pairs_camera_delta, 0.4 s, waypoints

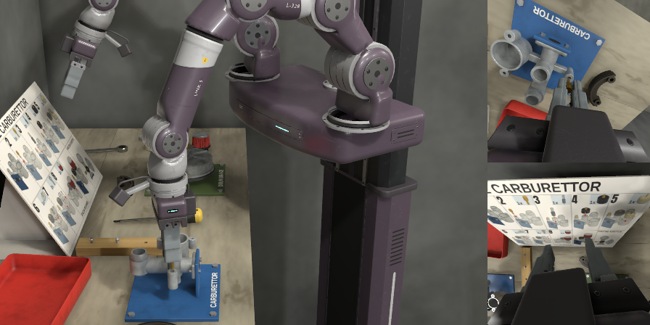R -395 -167 1608, -41 87 27, -20 -37 91, 51. L -131 163 1288, 1 92 39, 25 38 -89, 11. Base. Camera 1583, 0 -92 -39

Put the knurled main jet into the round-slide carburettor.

R: position x=+0 y=+0 z=+0 | L: position x=+0 y=+6 z=+2 rotation rx=-0.2 ry=+0.1 rz=+0.1 grip=-11 | base forward=+0 left=+0 turn_left=+0.0
